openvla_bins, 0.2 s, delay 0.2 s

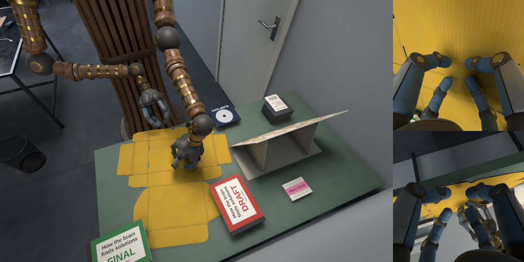R -185 -51 1022, 41 89 21, 65 -13 -75, 44, tips 0 -32 179, 32 0 179, 0 32 179, -32 0 179. L -73 143 911, -34 58 74, 58 -49 65, 42, tips 0 30 178, 32 0 179, 0 -32 179, -30 2 178. Base. Camera 849, -2 -58 -81

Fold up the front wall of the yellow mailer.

129 138 132 128 128 128 58 128 128 128 128 128 128 128 128 128 128 128 128 128 128 128 128 128 128 79 128 128 128 128 128 128 128 128 128 128 127 128 128 128 128
